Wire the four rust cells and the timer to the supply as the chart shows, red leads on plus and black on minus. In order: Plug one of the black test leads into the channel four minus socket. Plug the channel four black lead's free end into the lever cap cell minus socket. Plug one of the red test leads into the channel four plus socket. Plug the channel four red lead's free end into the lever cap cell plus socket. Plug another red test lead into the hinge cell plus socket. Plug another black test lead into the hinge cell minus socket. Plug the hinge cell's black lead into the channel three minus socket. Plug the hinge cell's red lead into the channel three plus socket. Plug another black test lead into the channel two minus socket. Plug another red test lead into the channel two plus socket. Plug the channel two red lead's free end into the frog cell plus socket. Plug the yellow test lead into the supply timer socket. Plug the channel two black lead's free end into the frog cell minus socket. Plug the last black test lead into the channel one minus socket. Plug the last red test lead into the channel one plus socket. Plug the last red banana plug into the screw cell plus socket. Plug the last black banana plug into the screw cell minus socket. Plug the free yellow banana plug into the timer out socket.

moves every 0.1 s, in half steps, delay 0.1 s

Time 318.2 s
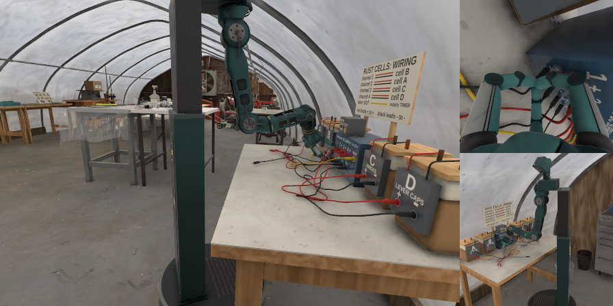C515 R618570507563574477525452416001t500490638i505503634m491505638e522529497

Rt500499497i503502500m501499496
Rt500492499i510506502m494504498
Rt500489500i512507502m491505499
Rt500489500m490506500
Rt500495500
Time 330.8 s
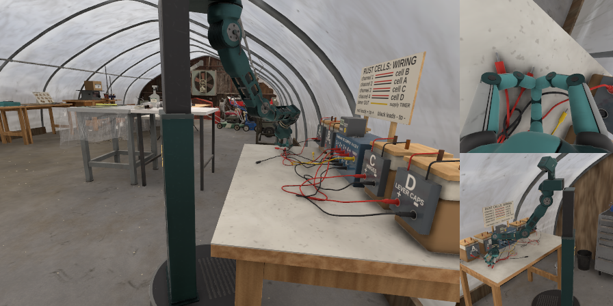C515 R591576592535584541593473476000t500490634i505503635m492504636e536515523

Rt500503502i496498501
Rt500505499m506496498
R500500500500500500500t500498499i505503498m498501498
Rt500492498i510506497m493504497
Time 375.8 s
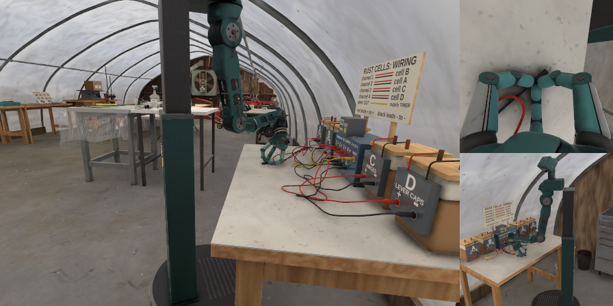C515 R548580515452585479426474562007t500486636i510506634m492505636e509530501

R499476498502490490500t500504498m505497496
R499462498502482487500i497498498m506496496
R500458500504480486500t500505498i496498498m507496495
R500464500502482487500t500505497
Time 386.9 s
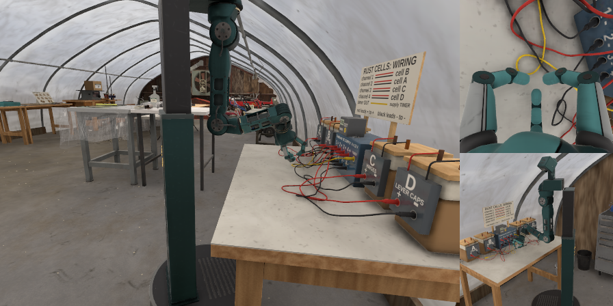C515 R580570505553584507538483409026t500479637i518510637m482511636e491531493

R508500503 B496500500
R510498505 B494500500
R511498504 B493500500
R515500503 B492500500
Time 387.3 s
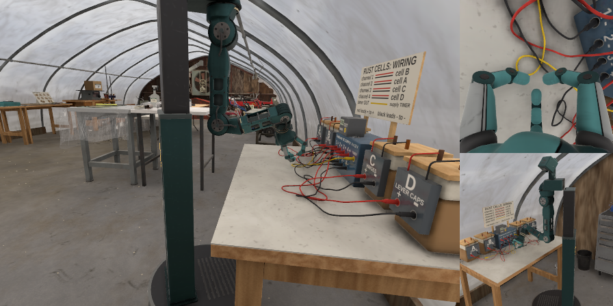C515 R580570505553584507538483409026t500479637i518510637m482511636e491531492

R518500506 B491500500
R521500509 B489500500
R522500507 B488500500
R524500506 B487500500
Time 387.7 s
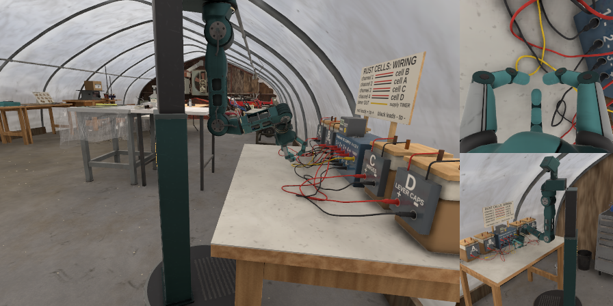C515 R580570505553584507538483409026t500479637i518510637m482511636e491531490

R525498508 B486500500
R526500509 B485500500
R529500509 B485500500
R530500511 B484500500
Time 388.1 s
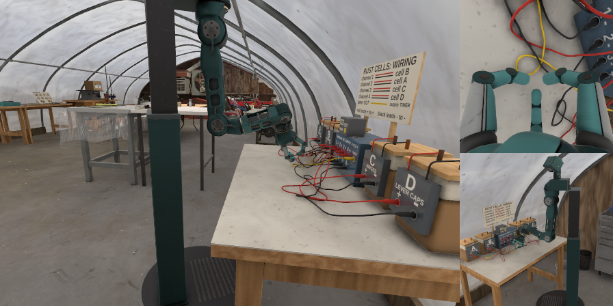C515 R580570505553584506538483409026t500479637i518510637m482511636e491531488

R530498511 B484500500
R530498511 B484500500
R532500510 B484500500
R532500510 B484500500
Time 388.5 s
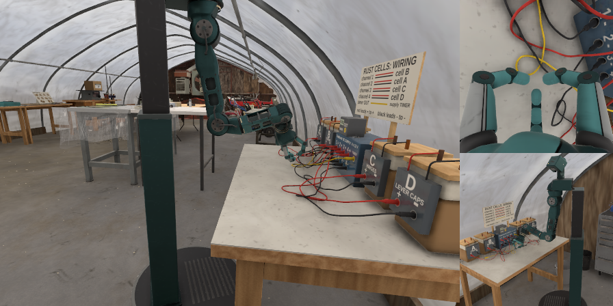C515 R580570505553584506538483409026t500479637i518510637m482511636e491530486

R529500509 B484500500
R529500509 B484500500
R526500509 B485500500
R526498509 B486500500
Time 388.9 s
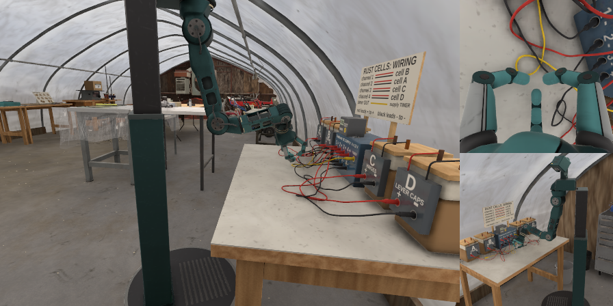C515 R580570505553584507538483409026t500479637i518510637m482511636e491529484

R526500509 B487500500
R523500509 B487500500
R522500507 B488500500
R518500506 B490500500
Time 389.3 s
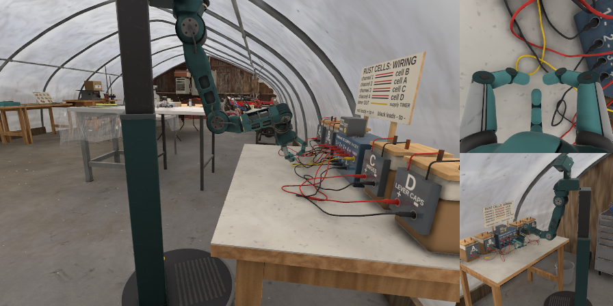C515 R580570505553584507538483409026t500479637i518510637m482511636e490527483

R515498505 B492500500
R515500505 B493500500
R514502504 B493500500
R510500502 B495500500
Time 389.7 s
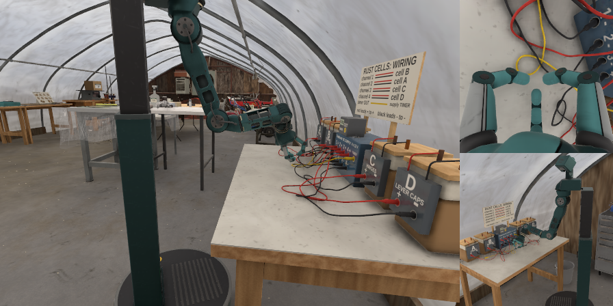C515 R580570505553584507538483409026t500479637i518510637m482511636e490526482

B497500500
R503500500
hold
hold
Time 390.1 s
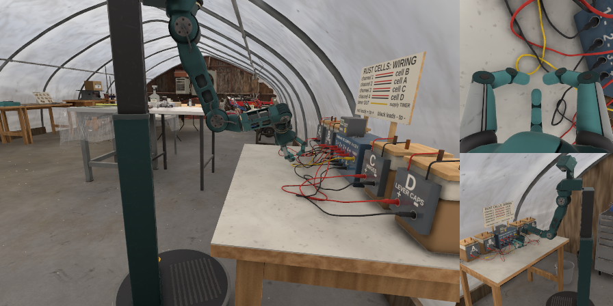C515 R580570505553584507538483409026t500479637i518510637m482511636e490526482

hold
hold
R512512498500502500500
R526526499500504500500
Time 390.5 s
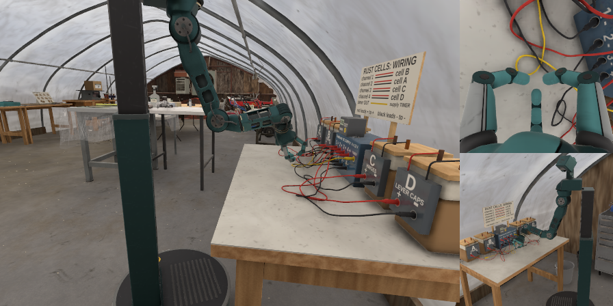C515 R580570505553584507538483409026t500479637i518510637m482511636e490526482

R530532498500504500500
R527530498500504500500
R516524500
R503520500
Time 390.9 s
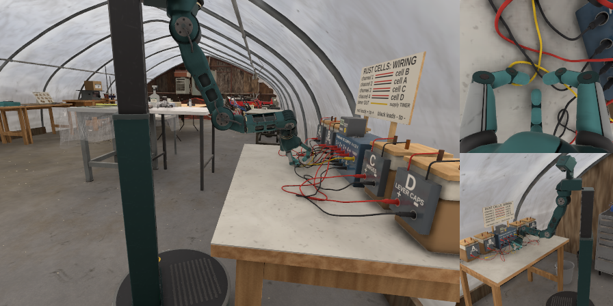C515 R586577505553585505535483408026t500479637i518510637m482511636e495524482

R497518500
R499514498
R500512500m500500501
R501510502500500500500
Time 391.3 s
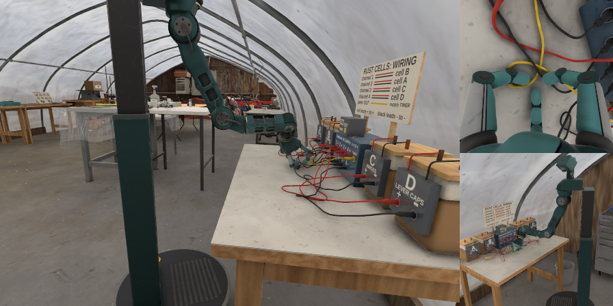C515 R586579504554584504535483408024t500479637i518510637m483510635e496523482

Rt500505500i495497500m502499502
hold
Rt500505500m503498501
Rt500504500i495497500m503498501
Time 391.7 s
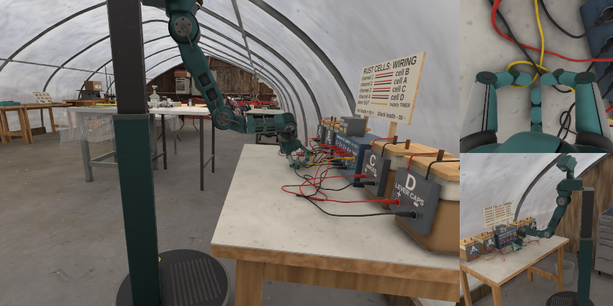C515 R586579504553584504535482408017t500483637i514508637m485509636e496523482

Rt500504500i495497500m503498501
Rt500504500i495497500m503498501
R500508503t500504500i495497500m503498501
Rt500504500i495497500m503498501
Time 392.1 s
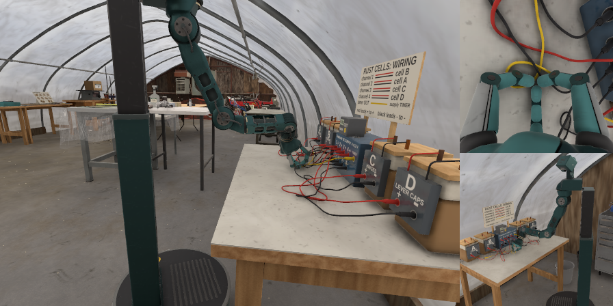C515 R586579504553584504535482408007t500488636i509505637m489506636e496523482

Rt500505500i495497500m503498501
Rt500505500i497498499m503498501
R490506501t500505500m504498501
R473506496m504498500
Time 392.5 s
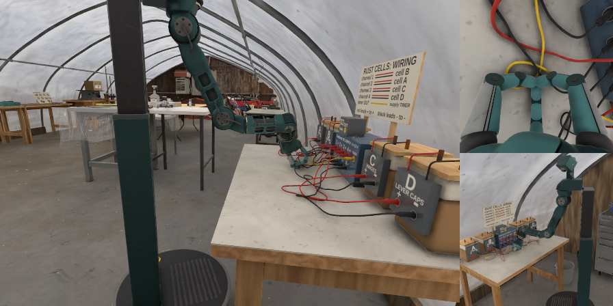C515 R586579504554584504535482408000t500492638i506504638m492504637e496523482

R457506489501498502500t500503498i495497496m502499498
R447504487501496502500t500504497m502499497
R444504487t500505496i491495494m504498496
R446504486500498500500t500508494i488493491m508495493
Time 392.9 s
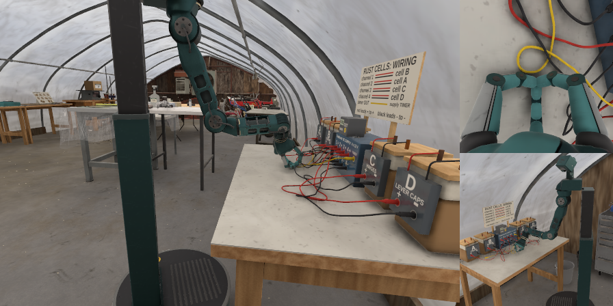C515 R577580502553584505537483409000t500493638i507504638m493504637e488526481

R450504487500498500500t500510493i486492489m511494491
R456504488t500508494i489494491m509495493
R467504492500498500500t500503498i495497496m503498498
Rt500502498i496498497m502499498
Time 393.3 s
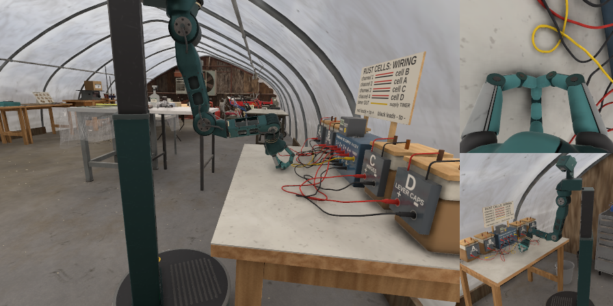C515 R567580500554584506538482409000t500493637i506503638m493504636e478529480

R494504500501500502500t500502498
Rt500502498
hold
R503494500498500501500
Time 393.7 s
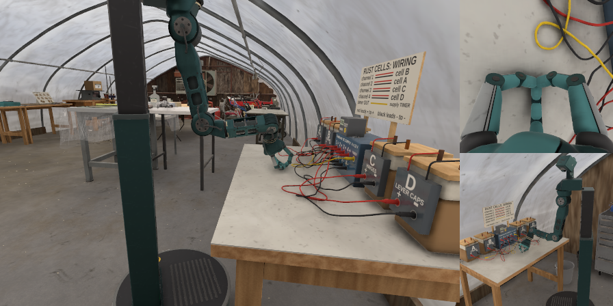C515 R567580499554584506538482409000t500492637i506504638m493504636e476529480

R511474501496502501500
R533466501493504501500t500502498
R555482503491504502500i496498497
R572496504491504502500
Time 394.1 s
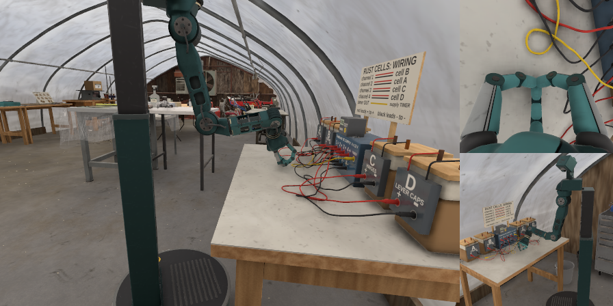C515 R571575500553585502537479409000t500492637i506504638m493504636e480529481

R576500506491504502500
R561510503491504502500
R535524501491502502500i497498497
R515528503494502500500t500502498
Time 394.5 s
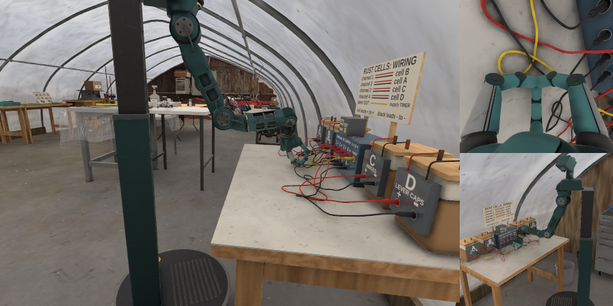C515 R586577500551586494535474410000t500492637i506504638m493504636e496523483

R506520500
R490512498
R472506495500498500500t500503498i494496496m504498497
R458504491t500507496i489494492m508496494
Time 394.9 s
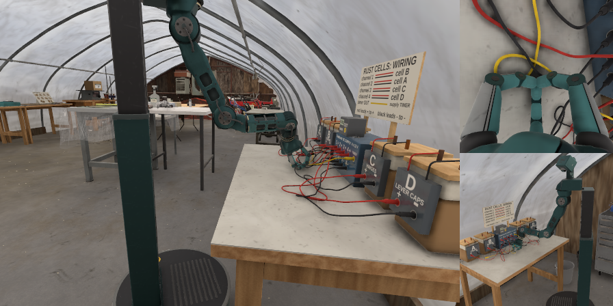C515 R586580500552585493534472410000t500492636i506504637m493504636e497523483

R450504490500496500500t500509494i487492490m510494492
R447502490
R447502490500498503500
R451504492500498503500
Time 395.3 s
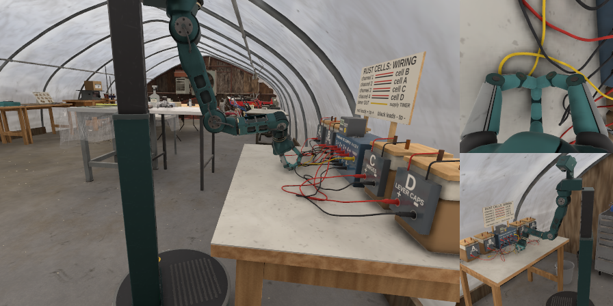C515 R575580498552585494536472411000t500493636i506503637m493504636e487527482

R457504492500498500500
R468502493500498500500t500509494i487492490m511494492
hold
hold
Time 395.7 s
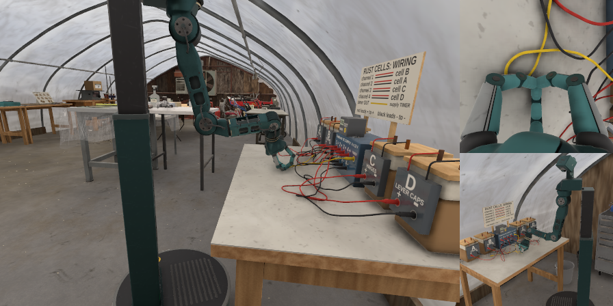C515 R568580497552586495537472411000t500493636i506503637m493504636e479529481

Rt500509494
hold
R491502492
R479504478500498500500
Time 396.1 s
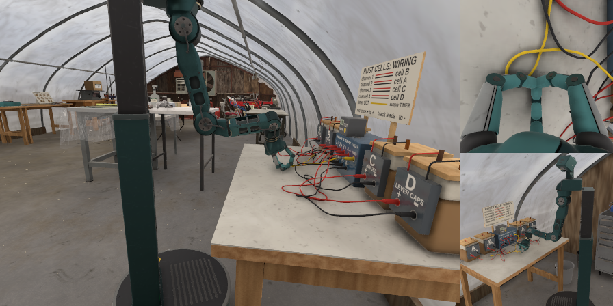C515 R568580497551586495537472411000t500493636i506503637m493504636e479529481

R470504465500496500500
R467504458498496501500
R467504455498496501500
R471504454500496500500
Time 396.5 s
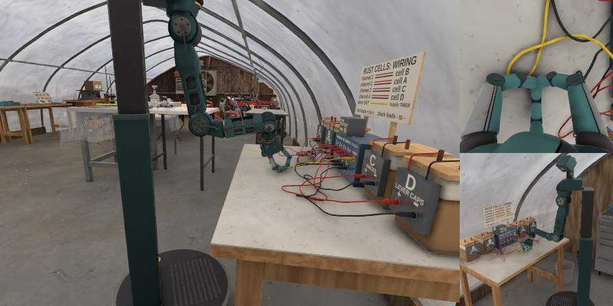C515 R562580489552586496539472412000t500493636i506503637m493504636e474530480

R476504450500496500500
R479504447498496501500
R481504450498496501500
R485504455498496501500
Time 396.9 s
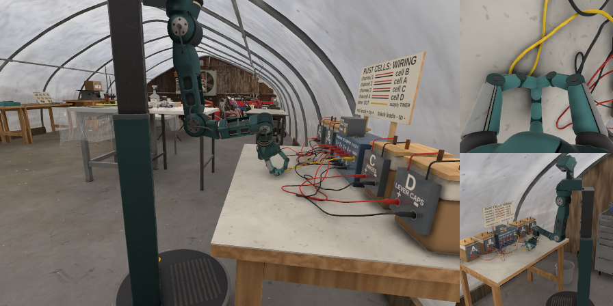C515 R557580479552586498542472414000t500493636i506503637m493504636e470530478

R491490468
R497466487500498500500
R507450515502496499500
R520450546500496500500
